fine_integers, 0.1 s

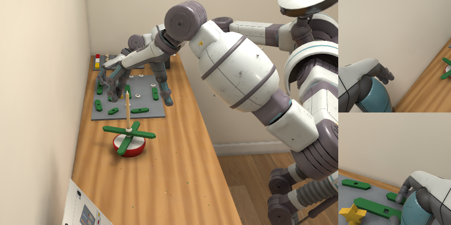R 998 -145 35, -6 38 -92, 93 37 9, 19, tips 24 31 133, 25 85 136, 9 54 93. L 575 644 422, 0 0 -100, -100 0 0, 119, tips 21 14 152, 30 -130 154, 6 -130 154. Base. Camera 276 1542 904, 21 -85 -49, -97 -25 1
99800,-14452,3501,-15739,-23657,-4203,1884,2423,3051,13321,2520,8549,13559,884,5401,9306,57465,64360,42194,-22215,22203,-24,11900,2136,1350,15194,2989,-12959,15360,574,-13011,15448,0,0,0

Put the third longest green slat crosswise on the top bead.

99737,-13947,3101,-15742,-23664,-4201,1512,2423,3451,13321,2620,8149,13559,887,5405,9234,57490,64339,42187,-22214,22204,-20,11900,2136,1350,15194,2989,-12959,15360,574,-13011,15448,-5,-19,0
